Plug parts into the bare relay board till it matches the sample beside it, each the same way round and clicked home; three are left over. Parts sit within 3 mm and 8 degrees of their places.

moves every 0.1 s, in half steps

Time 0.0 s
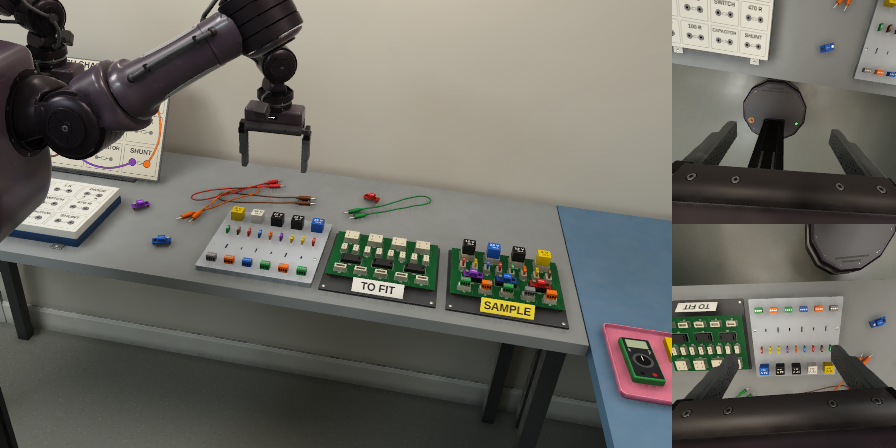C532 R476651536500600500401500512110e476558464 L376633524500600500599500488110e303532510

R498498498 L496498497
R498494498 L496494497
R496480497e499482504 L498482498e504484501
R496464497e499466504 L498466498e506468503
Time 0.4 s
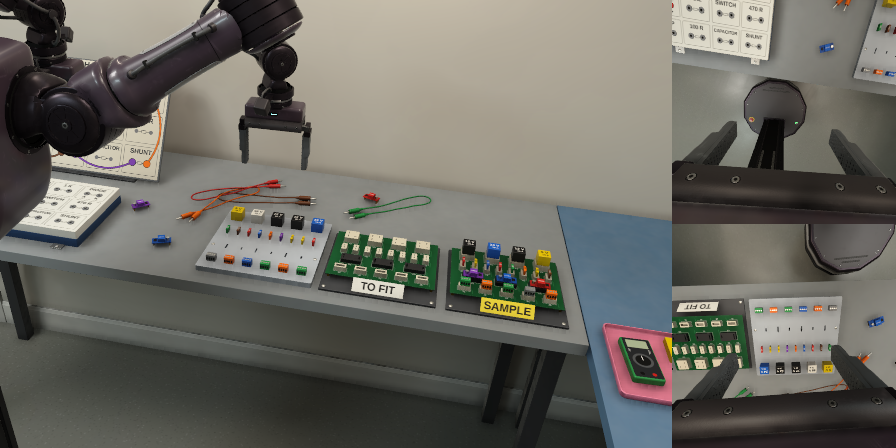C532 R476649536500600500401500512110e476557464 L376630524500600500599500488110e303531509

R496452497e499456504 L498454498e504458501
R496448497e497456504 L496448497e500458498
R498452498e499458504 L496454499e502460498
R498458498e499460504 L496458499e504460501
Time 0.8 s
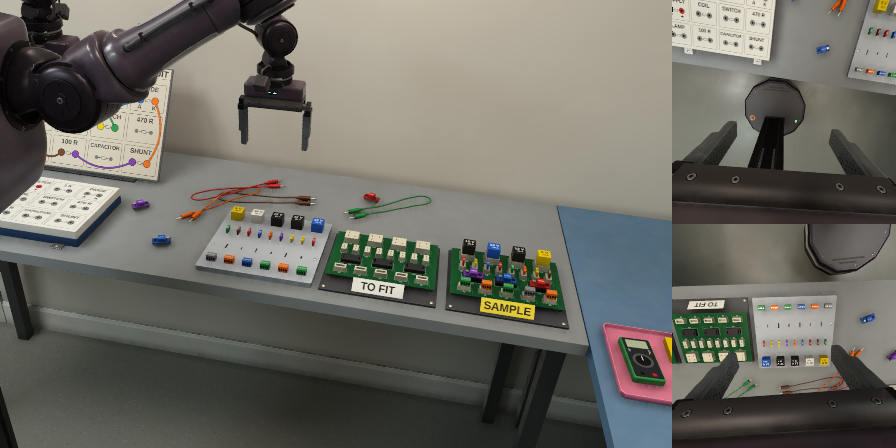C532 R476638536500600500401500512110e475547463 L376620524500600500599500488110e303521509

R498460498e501460504 L498460498e506460503
R498460498e501460504 L498460498e506460503
R496458497e501460504 L496460497e506460503
R496466497e501462506 L496466497e507462505
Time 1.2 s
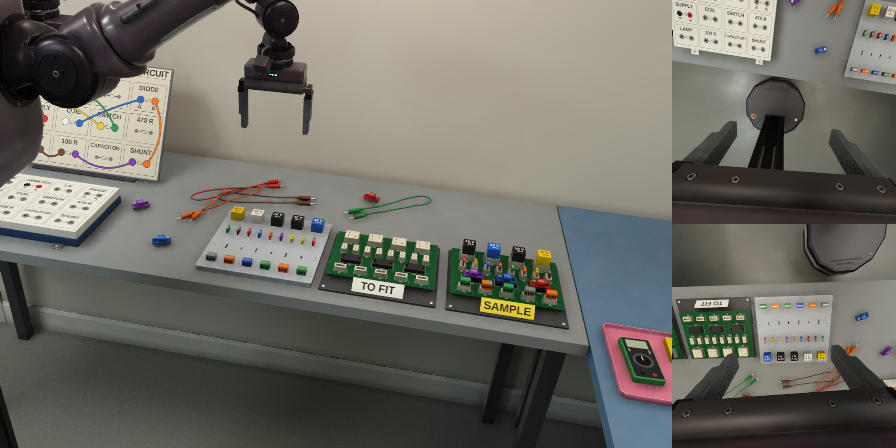C532 R476629536500600500401500512110e476539463 L376611524500600500599500488110e303512509

R496480497e503474507 L496482497e509474506
hold
hold
hold
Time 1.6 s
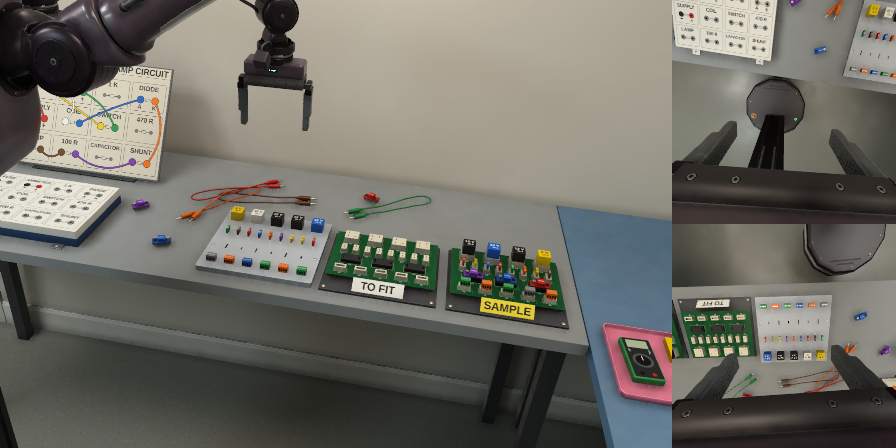C532 R476629536500600500401500512110e476535464 L376610524500600500599500488110e304509510

L498496498
hold
B501497501
B502490502
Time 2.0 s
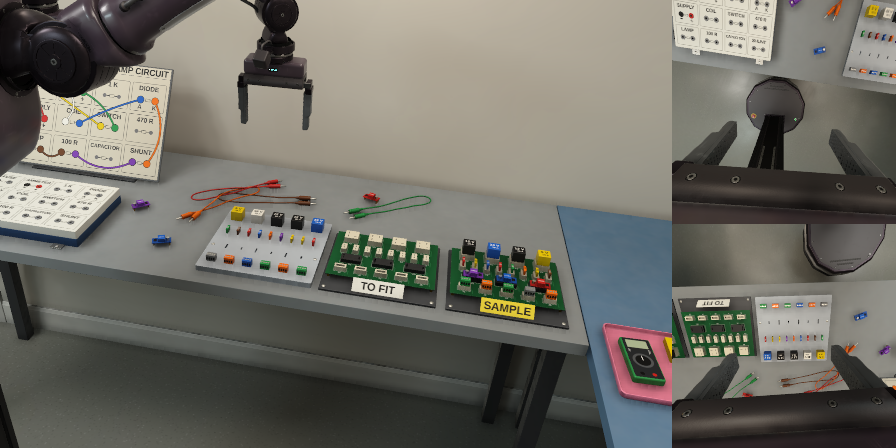C532 R476628536500600500401500512110e476535464 L377610524500600500599500488110e304509510

B504479504
B506469506
B508461508
B509455508
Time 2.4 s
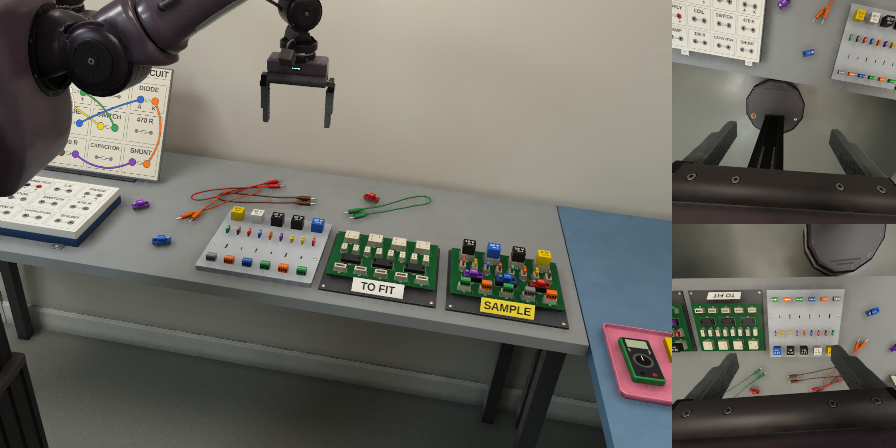C532 R489628539500600500400500510110e489535467 L390610526500600500600500490110e316509510

B510451509
B510450510
B510452510
B509456509
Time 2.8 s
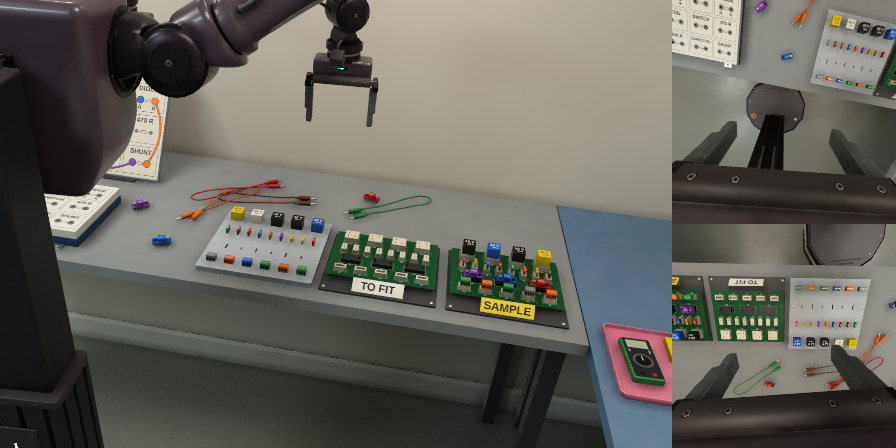C532 R510629545500600500400500507110e510535473 L411610529500600500600500493110e336509510

B508462507
B506469506
B504477505
B502487503
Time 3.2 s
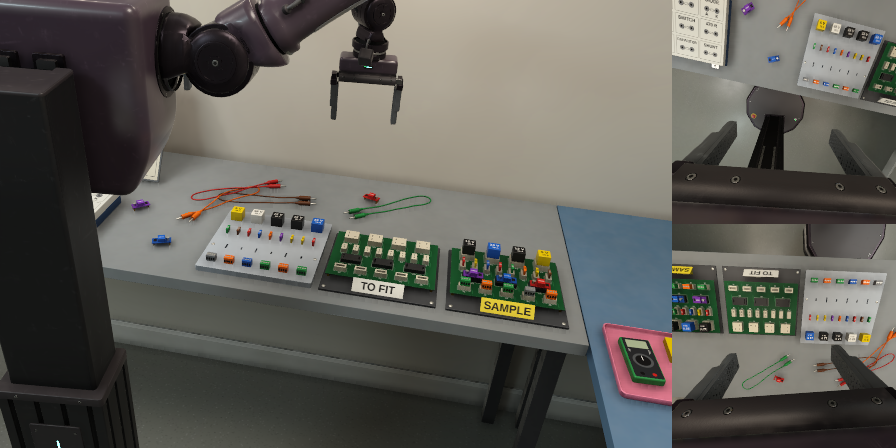C532 R521629549500600500400500505110e524535477 L422610531500600500600500495110e348509511

hold
hold
hold
hold
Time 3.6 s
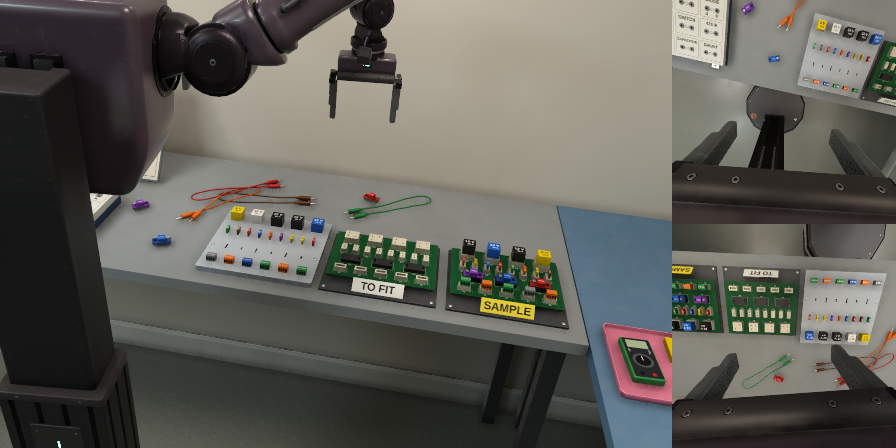C532 R519628549500600500400500505110e525535477 L420610530500600500600500495110e349509511

L504500499
hold
hold
hold
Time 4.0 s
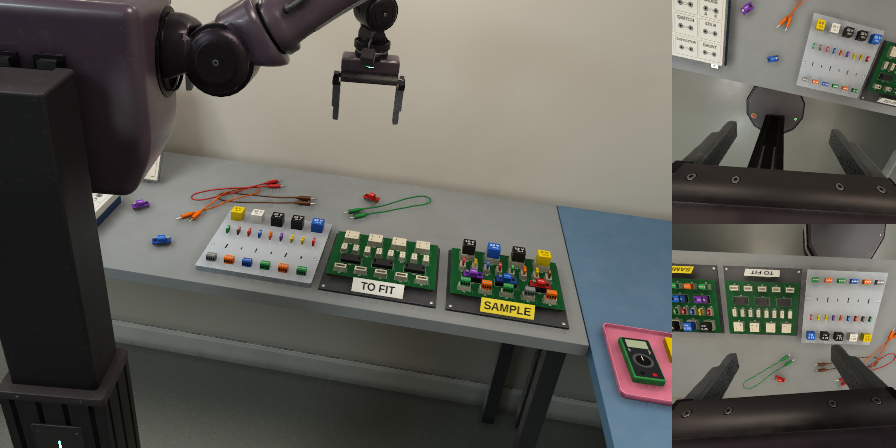C532 R521629549500600500400500505110e525535477 L422610531500600500600500495110e350509511

hold
R494496497
R501500496
R509504494502498500500 L500500498
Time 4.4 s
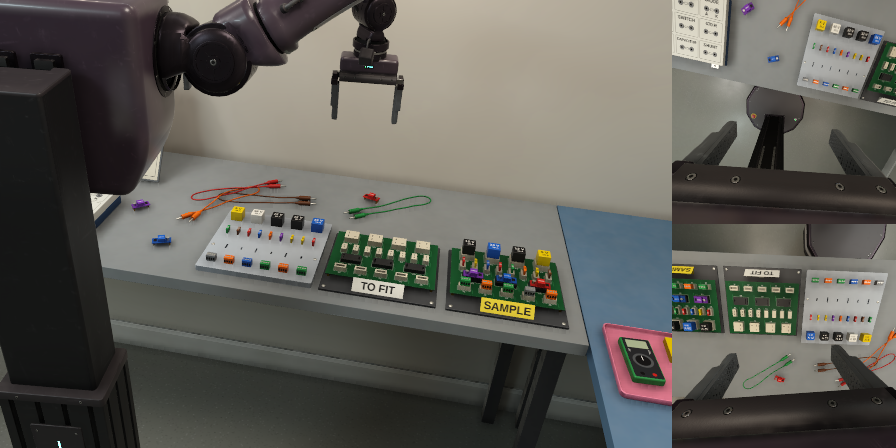C532 R521629549500600500400500505110e525535477 L421610530500600500600500495110e350509511

R520510491504498501500
R529518487506496503500e515526482
R534526482506492503500e520536477
R534536478506490503500e525546476
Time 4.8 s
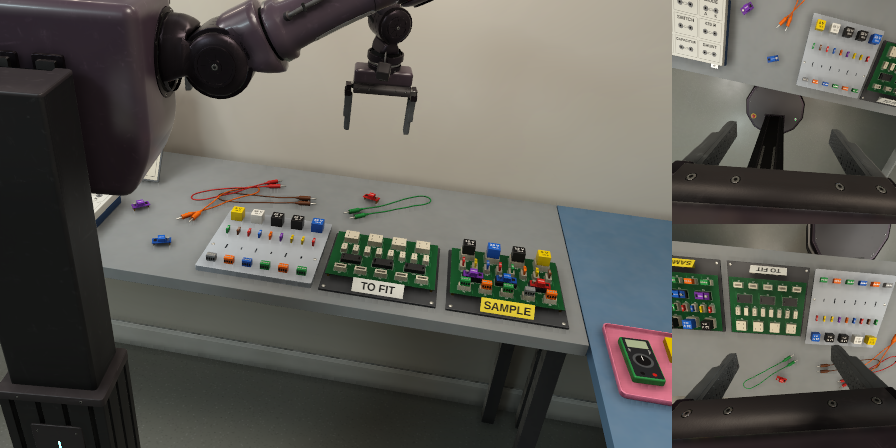C532 R528634546497600504400497500110e528541473 L422610530500600500600500495110e350509511

R531548477506486503500e527558474
R525564476506482503500e525564476
R514576478506476503500e524574482
R499584484503470505500e522582490
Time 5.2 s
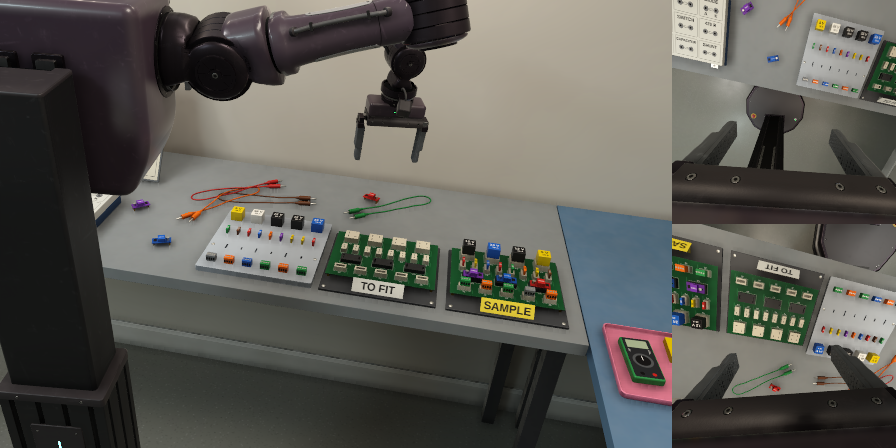C532 R533649542493600507401494484110e534554467 L422610530500600500600500495110e350509511

R481592491503464505500e518588501
R464596498501458504500e516594511
R448592507502452502500e509592528
R436586515502446500500e503588537
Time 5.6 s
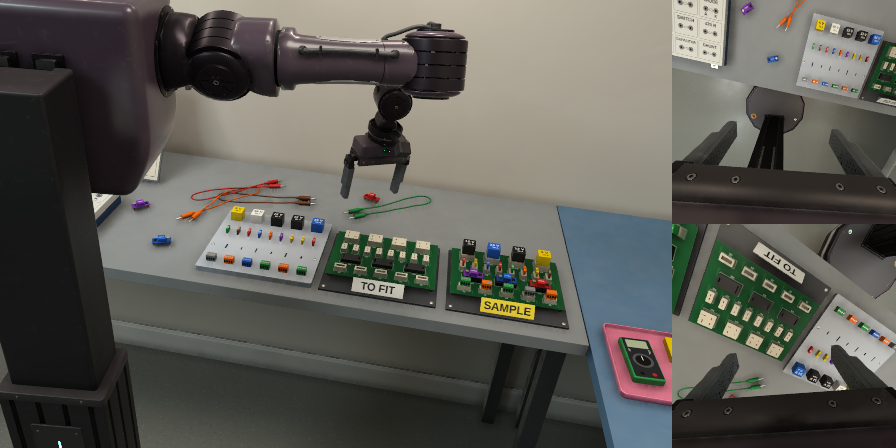C532 R524670543488599505412491452110e537573469 L422610530500600500600500495110e350509511

R429580520500442498500e497578548
R428568528503440496500e491564559
R427558536503436492500e486558567
R431546532502440490500e484544566
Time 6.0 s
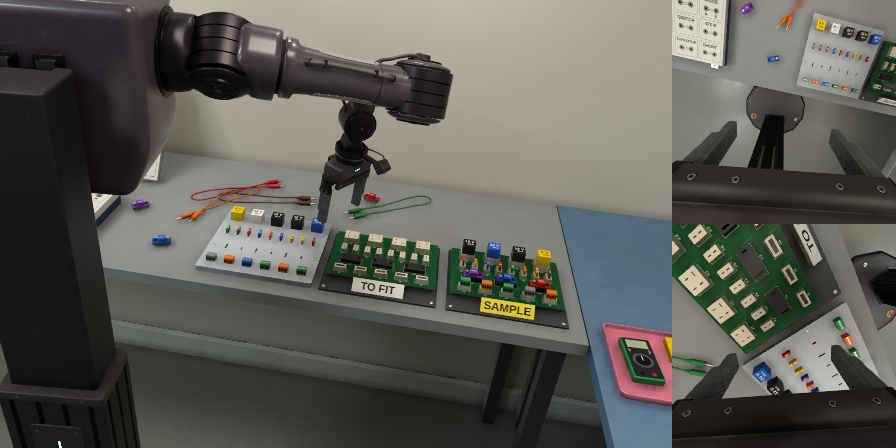C532 R509685549490600500442495419110e535588481 L422610531500600500600500495110e350509511

R444534529502446490500e483530558
R455522526502452490500e482524554
R464516522502458490500e483514548
R472510519501466492500e485512538
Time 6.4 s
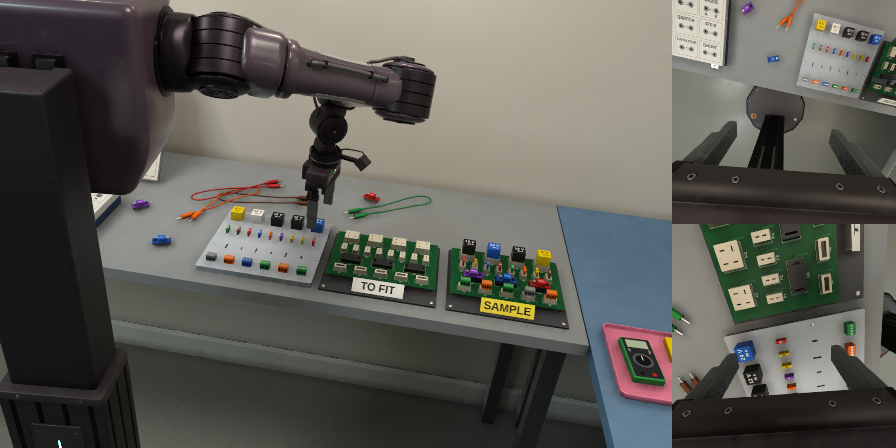C532 R500690555497600500474499403110e531593493 L422610531500600500600500495110e350509511

R481504513501478494500e489508526
R489502506501488496500e493504517
Re496500509
hold
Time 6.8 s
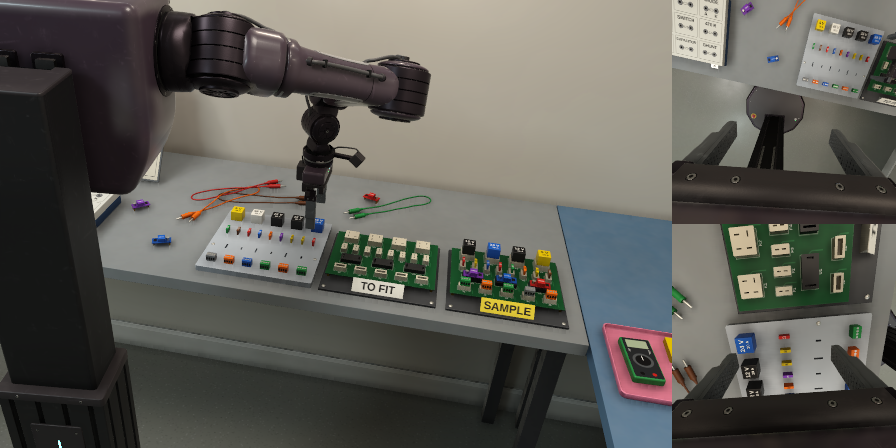C532 R498690557500600500482500402110e530593496 L422610530500600500600500495110e350509511

hold
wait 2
R496496497
R494496497
hold
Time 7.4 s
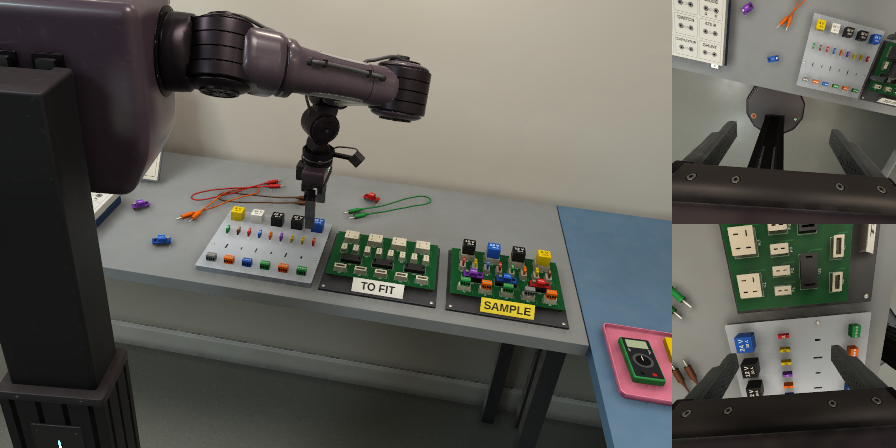C532 R498690557500600500482500402110e530593496 L422610530500600500600500495110e350509511

hold
hold
R498512498500498498460
R498530498500498498460
R499548496500500500460
